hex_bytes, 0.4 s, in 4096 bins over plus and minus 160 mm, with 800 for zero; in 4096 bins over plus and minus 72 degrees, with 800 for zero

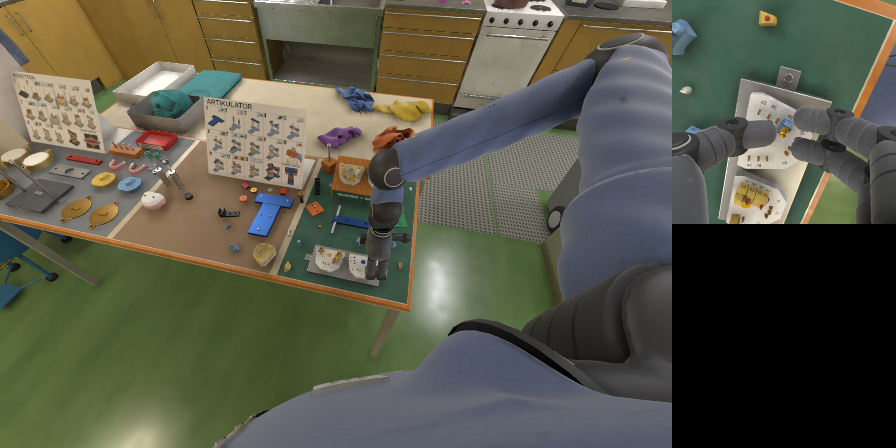R 111 740 413, -1 100 0, -4 0 -100, 13, tips 0 -18 159, 15 17 160, -15 18 161. Base. Head -20 52. Camera 789, 0 79 61, 100 0 0

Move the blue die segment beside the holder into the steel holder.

7B16FE66E7E7846612D7D8007CE7FF80083680080082F7FF800800800800800
